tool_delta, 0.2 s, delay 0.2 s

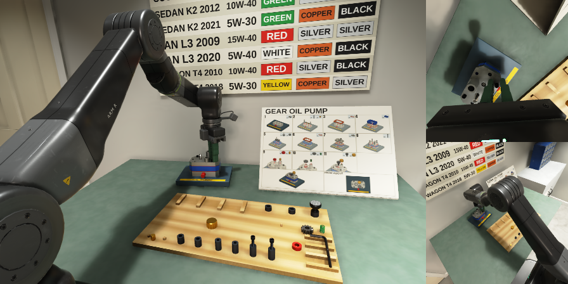R -13 315 866, 0 100 0, 46 0 -89, 14. Base. Camera 410, -1 28 96, 100 5 0

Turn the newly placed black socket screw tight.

R501499500500500500486 B500500500
